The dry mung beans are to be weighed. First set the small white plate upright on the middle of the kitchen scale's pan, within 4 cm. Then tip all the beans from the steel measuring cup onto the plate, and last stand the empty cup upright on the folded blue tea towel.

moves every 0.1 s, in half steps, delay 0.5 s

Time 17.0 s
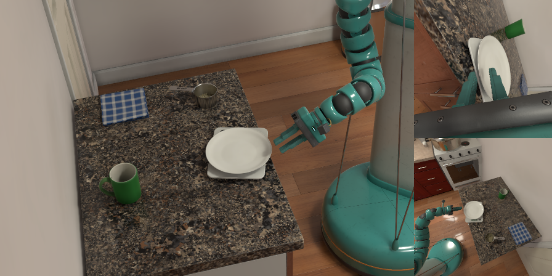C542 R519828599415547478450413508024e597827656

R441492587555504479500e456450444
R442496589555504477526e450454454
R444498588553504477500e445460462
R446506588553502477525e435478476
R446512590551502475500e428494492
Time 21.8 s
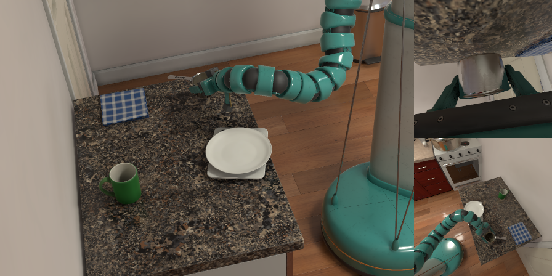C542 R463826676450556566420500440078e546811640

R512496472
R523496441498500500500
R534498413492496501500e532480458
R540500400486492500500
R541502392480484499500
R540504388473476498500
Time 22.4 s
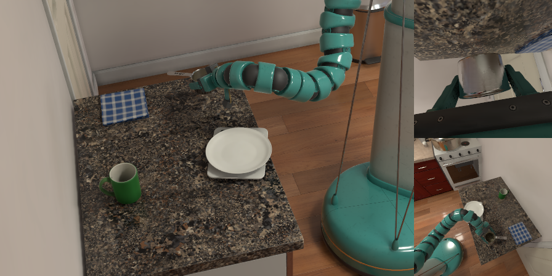C542 R463823677450556566420500440078e546809640

R542506388471468497500
R544506385473464494500e572462482
R543506383475460494500
R545506383474458492500e554472493
R545506383472456488500e538484500
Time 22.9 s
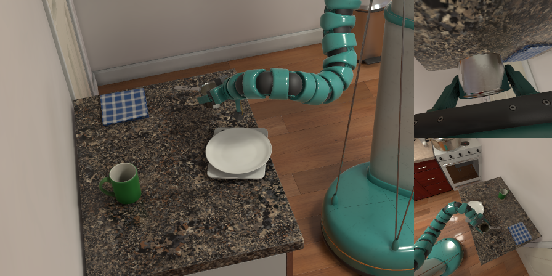C542 R471823654446562557424494435078e555804630

R548508385469460485500e524488500
R549510382465468482500e508490497
R550510386462480478500e499486494
R539504404462502478500e486490490
R527502429464526478500
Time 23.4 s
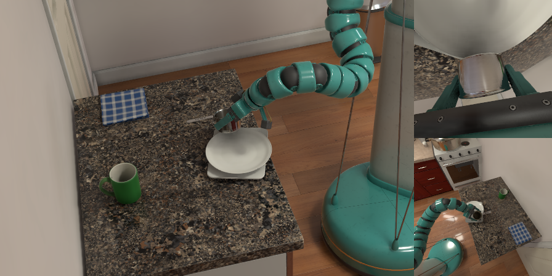C542 R482826623437575520448479417078e573796626

R505500459466540481500
R489496484469548485500
R478494500470550489500
R476496502468550493500
R476498504467548497500e491516510
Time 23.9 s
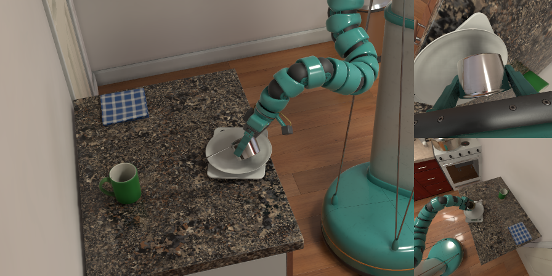C542 R494828594450585482461460417078e574793625

R479498506467548499500e493526509
R479498510466544502500
R484498511464540504500
R486498512466536506500
R489496510471530507500
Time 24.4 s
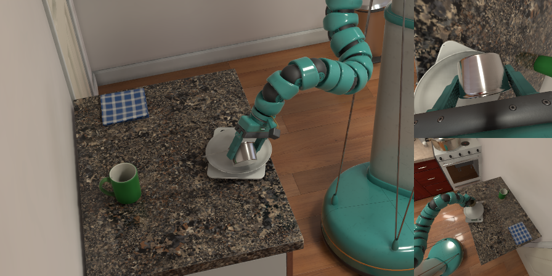C542 R491828588452585477428448455078e570791624

R493496509473524509500e521526519
R498496511475518510500e520534521
R497492509477516510500e521526519
R497490509479516510500
R500490510479514510500
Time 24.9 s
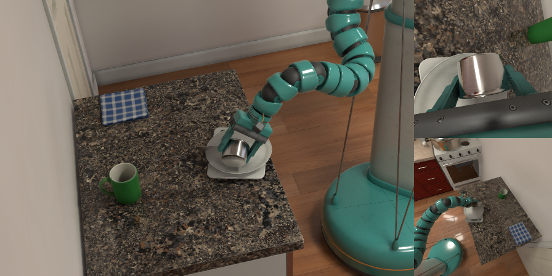C542 R485828590442577473420440503078e572796628

R502490510478512512500
R504490510478512512500e526524524
R503488508478510514500e520532525
R503486508478508514500e522526525
R504486510478508514500e526518520
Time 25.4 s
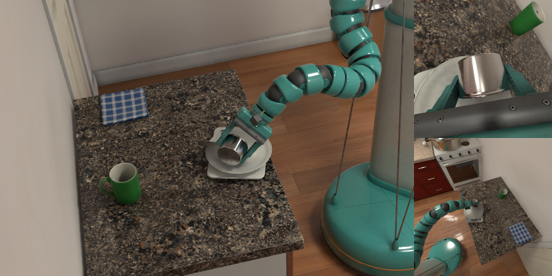C542 R483827593431565468427439531078e577802632

R504484510476508514500
R504484510476508514500
R506486511478508514500e520522523
R506488511478506516500e515536530
R505490507478504516500e514530526
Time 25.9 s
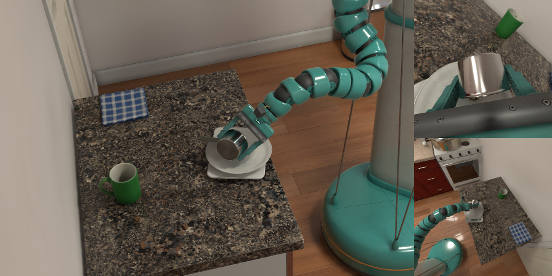C542 R483824595422550463438440550078e584807638

R505490507480504513500
R505494505487502508500
hold
hold
R504498499
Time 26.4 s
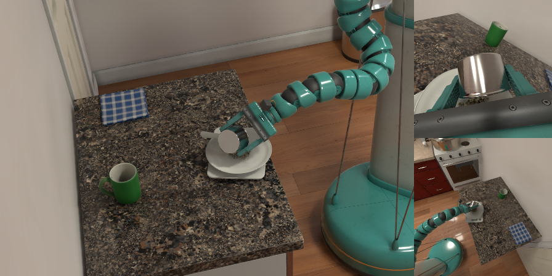C542 R484821598414532460449445566078e590813644

hold
hold
hold
hold
R489492510515494504500
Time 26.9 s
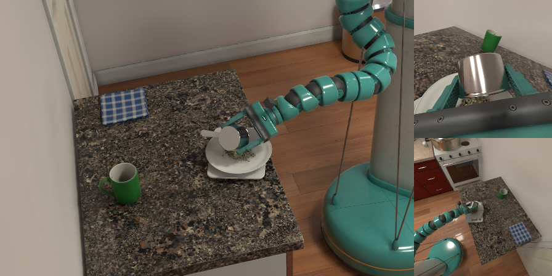C542 R484820599412523459453449572078e592815646

R475488518530488507500
R462484527542484509500e428534528
R455482536549482512500e414526532
R448484541553478514500
R442488544555478513500
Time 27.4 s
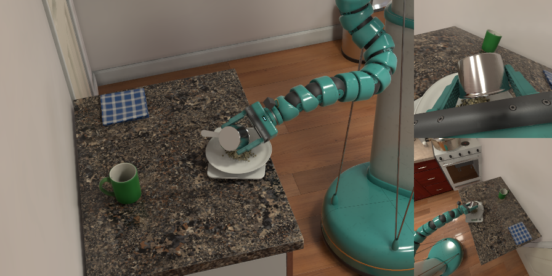C542 R484820599412523459453449572078e592815646

R437490551557478513500
R436492553557478513500
R433496558555478513500
R429500560555478511500
R425502563555478511500e398474570
